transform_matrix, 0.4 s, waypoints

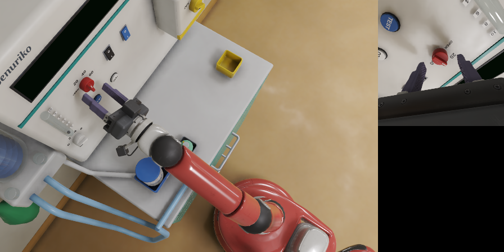R 673 64 1208, 99 -10 13, 0 78 63, 64. Camera 316 181 1917, 16 -23 -96, -84 -55 -1
matrix: 0.160 -0.002 0.987 0.673 0.619 0.779 -0.099 0.064 -0.769 0.627 0.126 1.208; gripper: 0.064

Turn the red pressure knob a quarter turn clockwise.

matrix: 0.158 0.000 0.987 0.621 0.620 0.779 -0.099 0.068 -0.769 0.627 0.123 1.228
